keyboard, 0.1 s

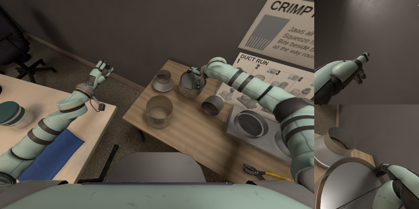R 216 531 482, 0 100 0, -29 0 96, 81, tips 12 -27 92, 18 108 91, 4 107 93. L -218 381 385, 26 59 76, -19 80 -56, 0, tips 54 -80 67, 19 -67 88, 4 -71 93. Base. Head 0 54. Camera 680, 0 86 51, 100 0 0

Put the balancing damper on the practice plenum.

R> a1 r19 s1 thumb 1 0 -1 index 1 1 -1 middle 0 1 -1
